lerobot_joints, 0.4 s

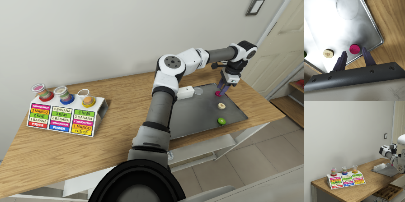R joints 22 102 98 65 76 88 28, 616 -521 44, 1 0 -100, 92 -40 1, 46. Torso joints 568. Base. Head -15 49. Camera 245 -21 507, 63 -17 -75, -26 -97 0
{"j1.pos": 22.0, "j2.pos": 102.2, "j3.pos": 97.8, "j4.pos": 64.9, "j5.pos": 76.0, "j6.pos": 88.3, "j7.pos": 27.9, "grip.pos": 42, "t1.pos": 567.9, "forward.pos": 0.0, "left.pos": 0.0, "turn_left.pos": 0.0, "pan.pos": -15.2, "tilt.pos": 48.9}

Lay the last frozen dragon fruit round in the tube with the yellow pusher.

{"j1.pos": 22.1, "j2.pos": 101.9, "j3.pos": 97.9, "j4.pos": 65.0, "j5.pos": 76.4, "j6.pos": 87.8, "j7.pos": 27.8, "grip.pos": 42, "t1.pos": 567.9, "forward.pos": 0.0, "left.pos": 0.0, "turn_left.pos": 0.0, "pan.pos": -15.2, "tilt.pos": 48.9}
